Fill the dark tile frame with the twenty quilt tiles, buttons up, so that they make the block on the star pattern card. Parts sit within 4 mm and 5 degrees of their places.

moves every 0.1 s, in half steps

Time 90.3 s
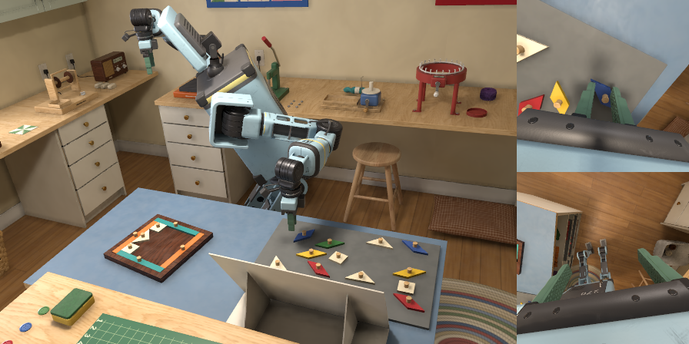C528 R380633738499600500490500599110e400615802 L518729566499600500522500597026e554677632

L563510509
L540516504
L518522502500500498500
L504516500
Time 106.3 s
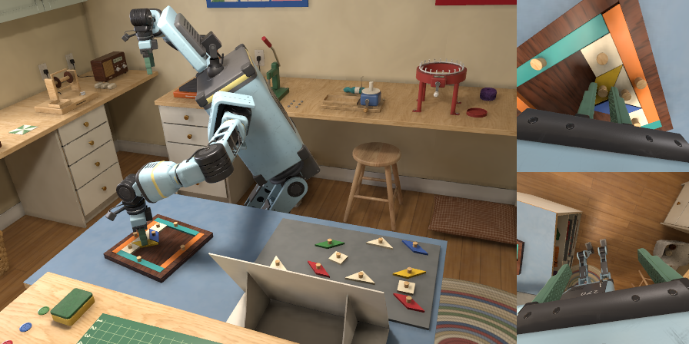C528 R380633738499600500490500599110e400615802 L387736569500600500472500596021e459658555

L508460499
L533460490500504500500
L565470479500506500505
L590484470500506500500
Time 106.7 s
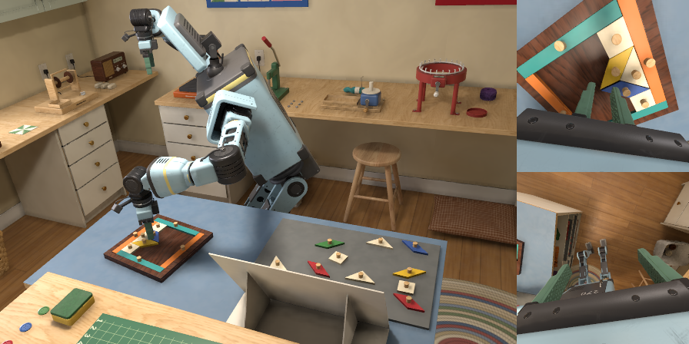C528 R380633738499600500490500599110e400616802 L397728566499600500475500597026e470659554

L602496467500506500500
L604500467500506500500e613542517
L602500469500506498500e606538526
L604502467500506498500e603532534
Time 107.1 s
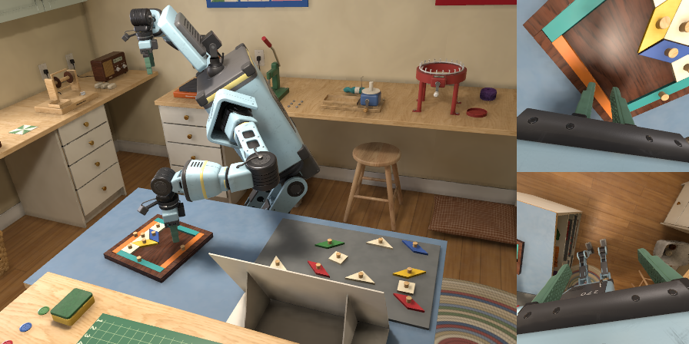C528 R380633738499600500490500599110e400615803 L418728560500600500479500598026e495669558

L604502467500506500500
L606502468500506498500
L602500467500506498500
L604500465500506500500
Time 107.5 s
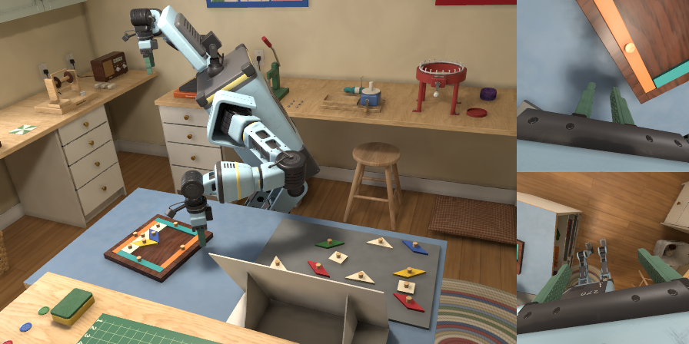C528 R380633738499600500490500599110e400615803 L444728551500600500484500599026e517675568

L604500467500506500500e578506559
L604502467500506498500e570500558
L604502467500506498500e562494557
L602500467500506500500e554494556
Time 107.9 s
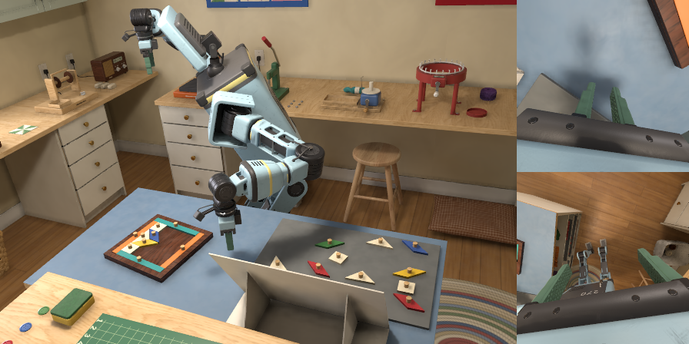C528 R380633738499600500490500599110e400615803 L467729544499600501489499599026e532676582

L604500467500506500500
L604502467500506498500
L604500465498506498500
L602500467498506500500
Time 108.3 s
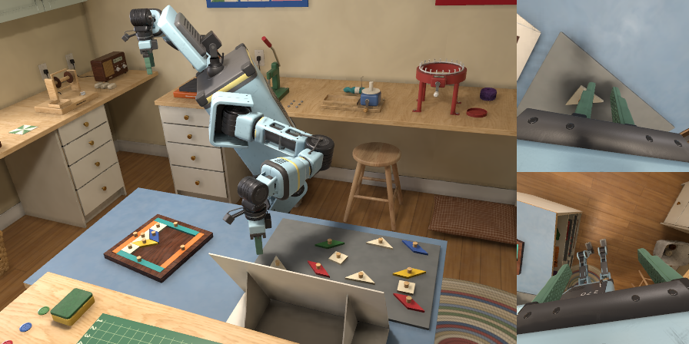C528 R380633738499600500490500599110e400615803 L488729538500600500493500600026e542675593

L604500467500506500500
L604502467500506500500
L604500465500506498500e512500521
L602500467500506498500e504520517
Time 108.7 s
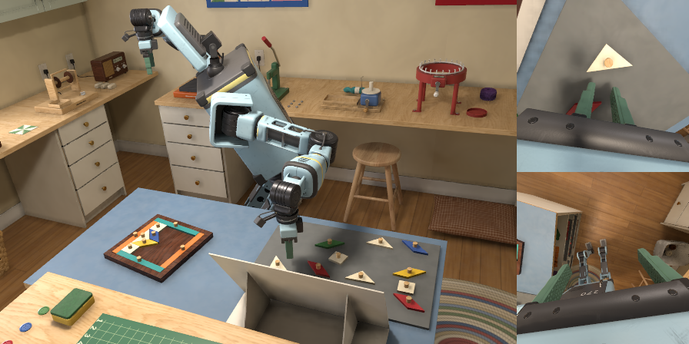C528 R380633738499600500490500599110e400615803 L514729530500600501498499600026e546673599

L598502469498506500500e501518508
L585506473500506500500e500506502
L567508477
L542516485498502498500
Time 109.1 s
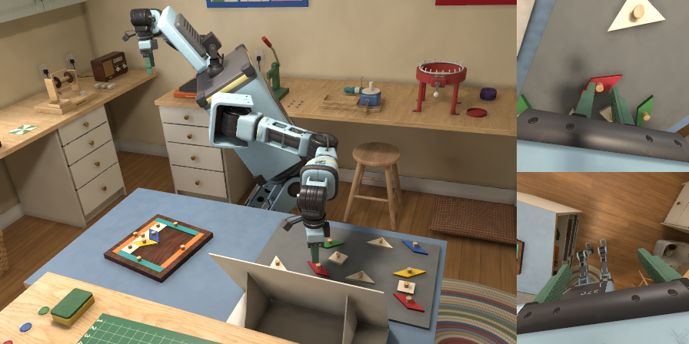C528 R380633738499600500490500599110e400616802 L531731524499600501501499600026e545675600

L519522494498502498500
L506516499
hold
hold
hold
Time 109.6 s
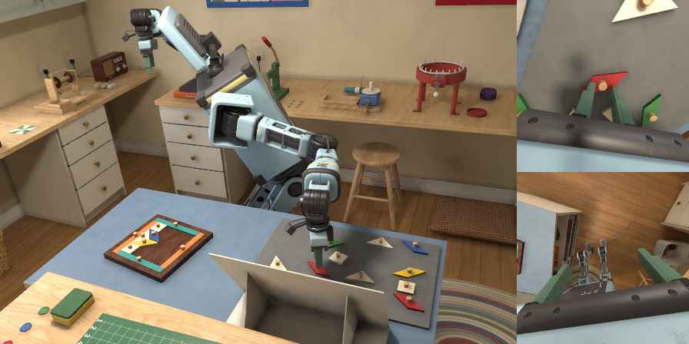C528 R380633738499600500490500599110e400616802 L532733524500600500502500600026e545676600

L498508500
L498518500
L498522500
L498522498
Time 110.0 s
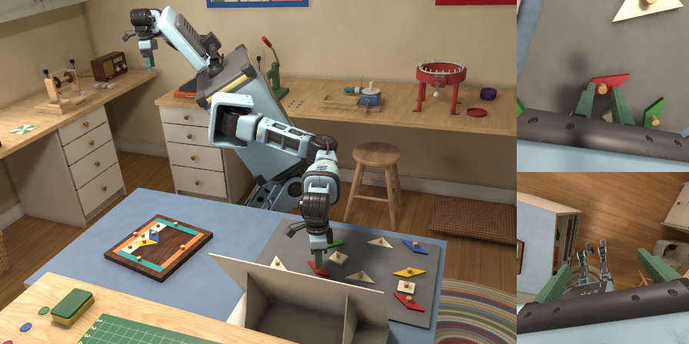C528 R380633738499600500490500599110e400616802 L532736524500600500502500600026e545678600

L500514498
L500506500
hold
hold
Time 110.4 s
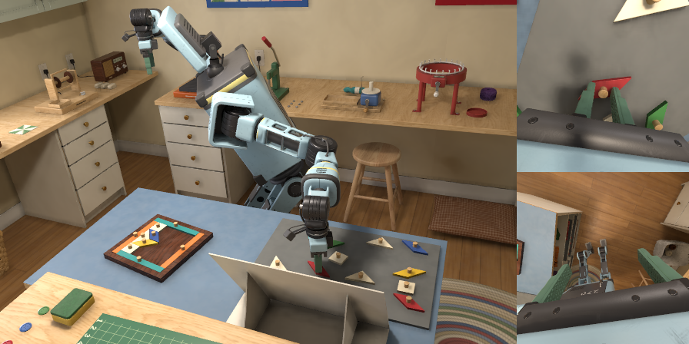C528 R380633738499600500490500599110e400616802 L532738524500600500502500600026e545678599

L502500500500500500474
hold
L500500500
hold
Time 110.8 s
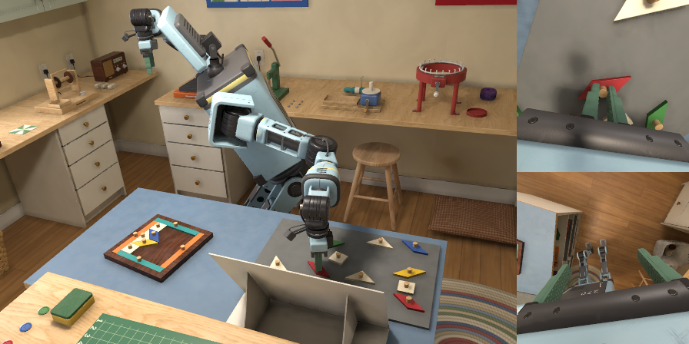C528 R380633738499600500490500599110e400616802 L532738524500600500502500600013e545678600

hold
hold
L500482500
L496462502500498500500
L479450506500488500500
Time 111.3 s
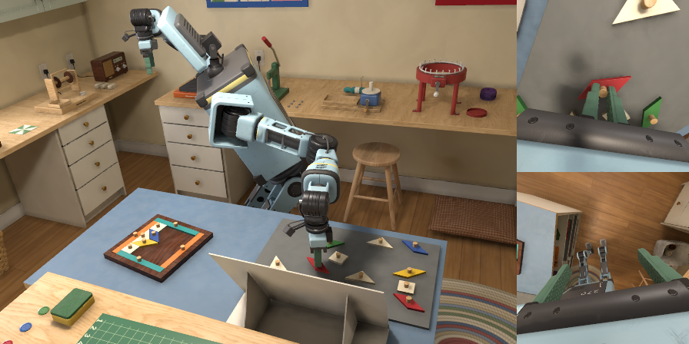C528 R380633738499600500490499599110e400616802 L532735524500600500501500600013e545676600

L458446511500480500500e504486500
L430464518500476500500e498502498
L407488524500472500500
L400500527500472500500
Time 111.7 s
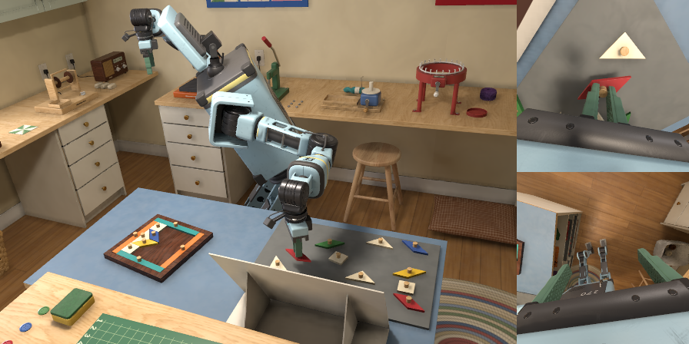C528 R380633738499600500490499599110e400615803 L517727528500600500483500599013e545676599

L400500527502472502500
L400498527502472502500
L400498527500472500500e477522471
L400500527500470500500e474520467
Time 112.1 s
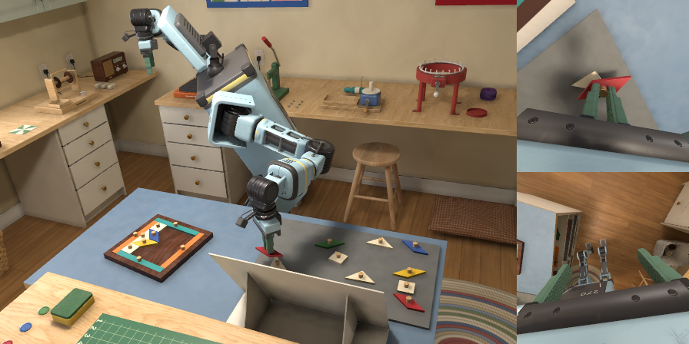C528 R380633738499600500490499599110e400615803 L492726534500600500460500592013e542679594

L398500527500470502500e470514462
L399498525500472502500e464514458
L401498525500472500500e459512453
L398498527500470500500
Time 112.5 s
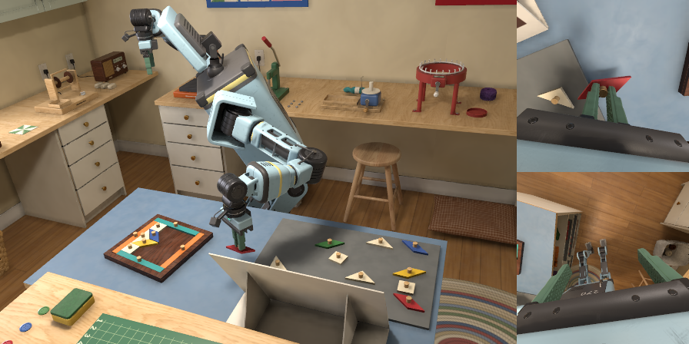C528 R380633738499600500490499599110e400616802 L470726540500600500441500581013e534682585

L400498527500470502500
L400500527500472502500
L401500525502472500500
L398498527502472500500
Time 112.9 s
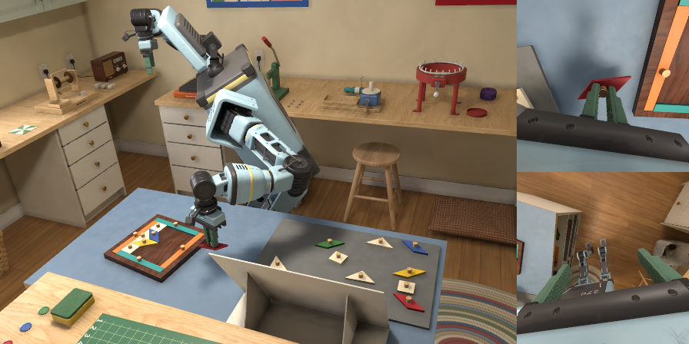C528 R380633738499600500490499599110e400616802 L448726546500600500425500566013e521682573

L400498527500472502500
L400498527500470502500
L400498527500470500500
L399498525500472500500
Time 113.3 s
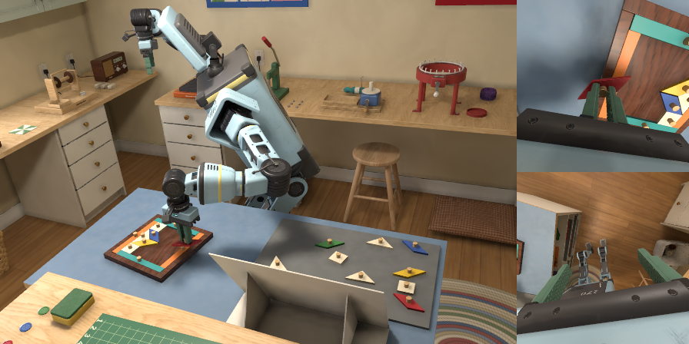C528 R380633738499600500490499599110e400616802 L425725552500600500412500548013e504678563

L401498525500472502500
L400498527500470502500
L402498527500472500500
L403500525500472500500
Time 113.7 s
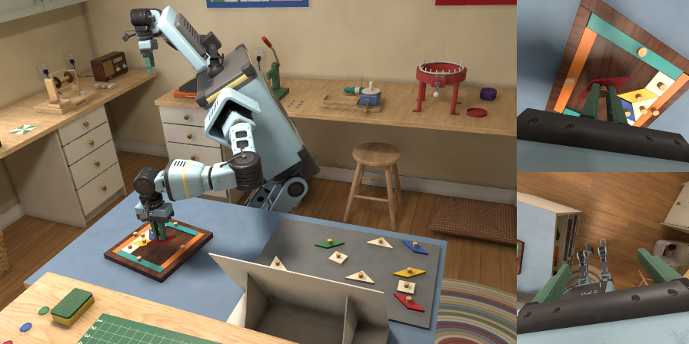C528 R380633738499600500490499599110e400616802 L403725558501600500404501528013e483667555

L407504524500474502500
L432520519500480502500
L456536513500486502500
L479538506
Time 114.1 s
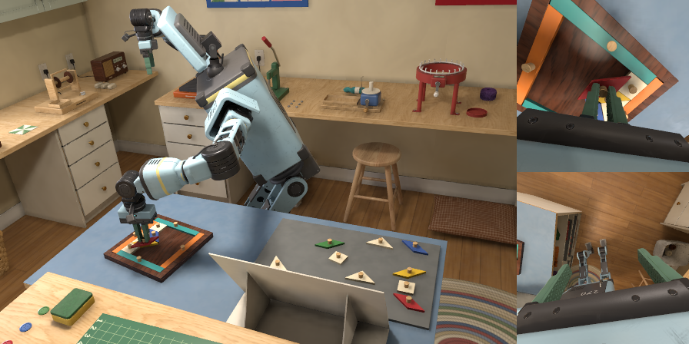C528 R380633738499600500490499599110e400616802 L390730561500600499401500514013e465656555

L496530502
L500516500
hold
hold
hold
